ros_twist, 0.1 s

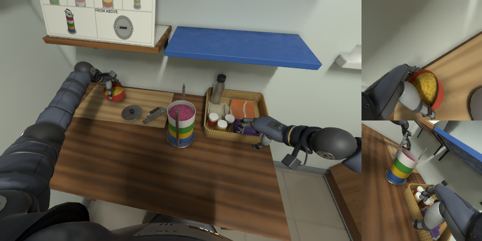R 427 -196 148, 18 17 -97, 72 65 24, 59, tips 15 10 125, 24 84 126, 7 84 126, -10 40 66, -21 39 60. L 691 469 68, 1 1 -100, -100 -8 -1, 96, tips 15 14 122, 24 -110 123, 4 -107 125, -14 -103 122, -27 -97 106. Base. Head 8 52. Camera 125 11 596, 61 9 -79, 14 -99 0

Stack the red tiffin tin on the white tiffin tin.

right_twist: {linear: {x: 0.000, y: 0.000, z: 0.000}, angular: {x: 0.00, y: 0.00, z: 0.00}}
right_gripper: {position: 0.059}
right_thumb: {thumb_x: 0.000, thumb_y: 0.000, thumb_z: 0.000}
right_index: {index_x: 0.000, index_y: 0.000, index_z: 0.000}
right_middle: {middle_x: 0.000, middle_y: 0.000, middle_z: 0.000}
right_ring: {ring_x: 0.000, ring_y: 0.000, ring_z: 0.000}
right_little: {little_x: 0.000, little_y: 0.000, little_z: 0.000}
left_twist: {linear: {x: -0.095, y: -0.001, z: 0.004}, angular: {x: 0.01, y: 0.00, z: -0.34}}
left_gripper: {position: 0.092}
left_thumb: {thumb_x: 0.000, thumb_y: 0.000, thumb_z: 0.000}
left_index: {index_x: 0.000, index_y: 0.000, index_z: 0.000}
left_middle: {middle_x: 0.000, middle_y: 0.000, middle_z: 0.000}
left_ring: {ring_x: 0.000, ring_y: 0.000, ring_z: 0.000}
left_little: {little_x: 0.000, little_y: 0.000, little_z: 0.000}
cmd_vel: {linear: {x: 0.000, y: 0.000}, angular: {z: 0.00}}
head: {pan: 0.00, tilt: 0.00}
